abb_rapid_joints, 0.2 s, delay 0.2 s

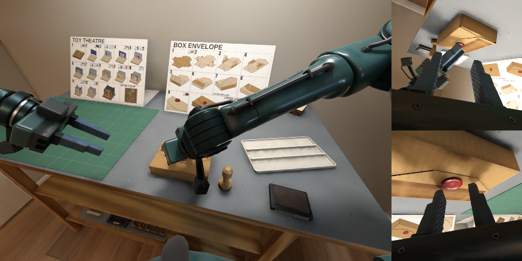R joints 115 22 -110 127 62 -65 93, 421 1 59, 57 23 -79, -37 93 0, 32. L joints 102 73 -92 114 135 -64 -54, 397 178 137, 2 -76 -65, 100 2 1, 40. Torso joints 253. Base. Head -6 38. Camera 115 -9 373, 78 -8 -62, -10 -99 0
T_ROB_R: MoveAbsJ [114.7,22.4,-109.8,126.6,62.0,-64.9,92.8], vmax, fine, tool0;
T_ROB_R: g_MoveTo 31.8;
T_ROB_L: MoveAbsJ [101.8,73.2,-91.5,114.4,135.1,-64.1,-53.6], vmax, fine, tool0;
T_ROB_L: g_MoveTo 40.4;
Set_torso [252.9];
Set_base [0.0,0.0,0.0];
Set_head [-6.0,38.0];

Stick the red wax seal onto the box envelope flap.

T_ROB_R: MoveAbsJ [115.7,22.1,-110.2,126.5,62.6,-64.4,92.9], vmax, fine, tool0;
T_ROB_R: g_MoveTo 6.9;
Set_base [-0.1,0.0,0.0];
